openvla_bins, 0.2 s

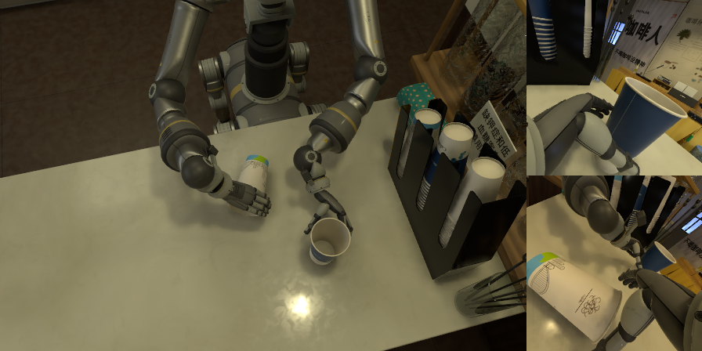R -48 62 1154, 0 34 94, 98 20 -7, 81, tips 13 -23 96, 18 101 97, 3 101 98, -11 102 95, -24 99 77. L 159 152 1122, -27 96 -3, -96 -26 10, 81, tips 13 10 103, 18 -89 104, 3 -90 105, -11 -90 102, -24 -88 86. Camera 1156, 2 -41 -91

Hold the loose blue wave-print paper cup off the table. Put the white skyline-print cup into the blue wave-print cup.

128 133 143 128 127 128 255 128 128 129 128 128 128 128 128 128 128 127 128 128 128 128 124 141 127 126 128 128 255 128 128 128 128 128 128 128 128 128 128 128 128 128 128 128
